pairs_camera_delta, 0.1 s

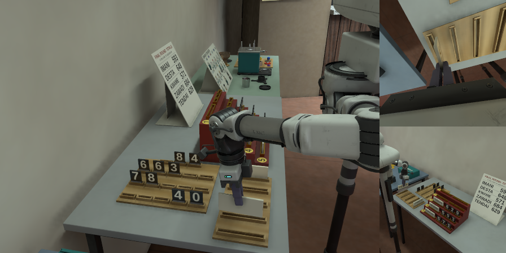R 133 195 862, 20 91 36, 32 -41 85, 5. Base. Camera 664, -4 -90 -43

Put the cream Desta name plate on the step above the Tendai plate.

position x=-1 y=-52 z=+29 rotation rx=+0.4 ry=+8.1 rz=+3.9 grip=-5 | base forward=+0 left=+0 turn_left=+0.0
